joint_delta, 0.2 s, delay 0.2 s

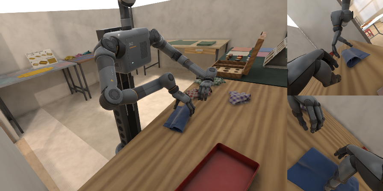R joints 36 42 -77 121 8 -79 84, 444 -13 856, -4 1 -100, 99 11 -4, 92, tips 16 -8 123, 28 100 125, 6 100 125, -17 101 121. L joints 17 50 -37 75 -50 63 76, 493 158 863, 5 -50 -86, -9 86 -50, 23, tips 17 -27 123, 25 -66 125, 6 -66 124, -14 -66 121. Torso joints 705. Base. Camera 749 -716 1379, -58 66 -47, 78 61 -11

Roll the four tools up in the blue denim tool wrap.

R487487485461472528507501t500501500i500501500m500500500r500500500 L500500500500500500500501t500500500i500500500m500499500r500500500
